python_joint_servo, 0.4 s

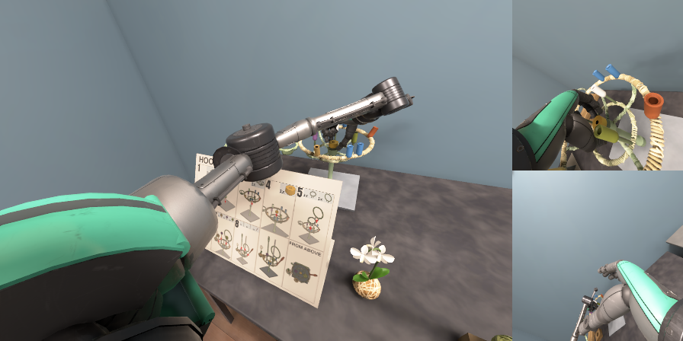R joints 35 63 19 121 -73 51 -99, 471 -223 535, 12 99 4, 99 -12 -5, 96, tips 15 -12 123, 21 106 124, 4 106 125, -13 107 122, -28 104 102. L joints 94 26 -74 55 28 -105 83, 687 332 203, -7 24 -97, -38 -90 -20, 35, tips 15 -22 124, 24 -72 125, 6 -72 125, -10 -40 66, -21 -39 60. Torso joints 180. Base. Head 48 28. Camera 152 68 521, 48 66 -57, 73 -67 -15
right.servo_j([0.615, 1.100, 0.325, 2.105, -1.268, 0.894, -1.733])
right.gripper.move(0.096)
right.move_thumb(0.015, -0.012, 0.123)
right.move_index(0.021, 0.106, 0.124)
right.move_middle(0.004, 0.106, 0.125)
right.move_ring(-0.013, 0.107, 0.122)
right.move_little(-0.028, 0.104, 0.102)
left.servo_j([1.645, 0.448, -1.289, 0.958, 0.481, -1.830, 1.442])
left.gripper.move(0.035)
left.move_thumb(0.015, -0.022, 0.124)
left.move_index(0.024, -0.072, 0.125)
left.move_middle(0.006, -0.072, 0.125)
left.move_ring(-0.010, -0.040, 0.066)
left.move_little(-0.021, -0.039, 0.060)
torso.move(0.180)
base.move(0.000, 0.000, 0.000)
head.move(0.843, 0.481)

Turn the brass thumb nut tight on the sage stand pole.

left.servo_j([1.644, 0.450, -1.289, 0.961, 0.481, -1.825, 1.437])
left.gripper.move(0.025)
left.move_thumb(0.015, -0.026, 0.124)
left.move_index(0.024, -0.063, 0.125)
left.move_middle(0.006, -0.068, 0.125)
left.move_little(-0.021, -0.039, 0.059)
head.move(0.842, 0.480)
